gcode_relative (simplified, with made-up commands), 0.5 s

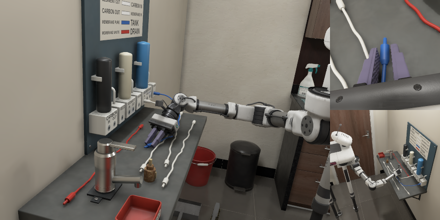R 785 -95 15, 33 76 -56, 92 -39 1, 20. Camera 569 838 466, 17 -93 -31, -98 -20 7

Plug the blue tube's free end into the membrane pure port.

G91 G1 X0.4 Y0.0 Z0.5 A-0.2 B0.3 C0.0 S0.0
